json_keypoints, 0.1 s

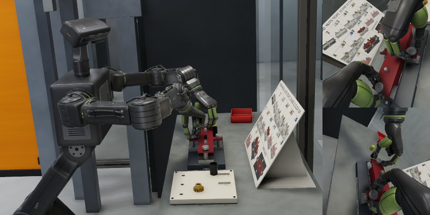R 434 3 89, 0 0 -100, 56 83 0, 25, tips 16 27 124, 24 67 125, 7 66 125, -10 41 58, -21 40 52. L 486 130 89, -1 1 -100, -79 61 1, 25, tips 16 -27 124, 24 -67 125, 6 -67 125, -10 -42 56, -22 -41 51. Base. Camera 525 -1689 703, -12 95 -28, 99 10 -7
{"right": {"points": [434.7, 2.9, 208.5, 421.7, -15.6, 88.6, 447.0, 21.3, 88.5], "thumb": [16.4, 26.9, 124.1], "index": [23.6, 66.9, 125.2], "middle": [6.5, 66.3, 125.2], "ring": [-9.8, 41.4, 57.7], "little": [-21.4, 40.4, 51.8]}, "left": {"points": [486.6, 128.8, 209.3, 468.1, 143.6, 89.5, 503.7, 116.3, 89.0], "thumb": [15.9, -27.1, 123.7], "index": [24.3, -67.3, 124.9], "middle": [6.0, -66.7, 124.8], "ring": [-10.0, -42.3, 56.3], "little": [-22.1, -41.0, 51.3]}, "base": [0.0, 0.0, 0.000]}

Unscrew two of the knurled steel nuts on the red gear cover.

{"right": {"points": [435.0, 3.5, 209.2, 415.3, -9.5, 89.3, 453.4, 17.2, 89.1], "thumb": [15.8, 26.3, 124.1], "index": [23.6, 67.9, 125.2], "middle": [6.5, 67.3, 125.2], "ring": [-9.8, 40.5, 63.7], "little": [-21.3, 39.9, 55.3]}, "left": {"points": [487.9, 129.0, 208.8, 474.7, 149.7, 89.1, 499.1, 110.3, 88.5], "thumb": [15.5, -26.4, 123.8], "index": [24.4, -67.6, 124.9], "middle": [6.0, -67.6, 124.8], "ring": [-10.0, -40.8, 61.3], "little": [-21.1, -39.5, 55.7]}, "base": [-0.2, -0.1, 0.000]}
